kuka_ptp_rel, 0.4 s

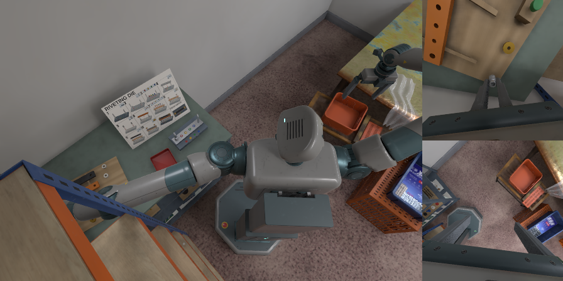R joints -13 137 4 121 -52 59 -153, 451 -413 314, 0 0 -100, 0 -100 0, 128. L joints 87 116 -135 36 116 -61 -104, -186 975 43, -24 10 -97, -36 -93 0, 20. Torso joints 754. Base. Camera -232 246 1253, 42 4 -91, 4 -100 -3

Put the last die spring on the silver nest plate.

R: PTP_REL {A1 -0.16, A2 -0.09, A3 0.10, A4 -0.01, A5 -0.15, A6 -0.02, A7 0.12}
L: PTP_REL {A1 -7.69, A2 -1.83, A3 11.33, A4 5.66, A5 -4.75, A6 -4.30, A7 11.76}
L: GRIP(0.0)
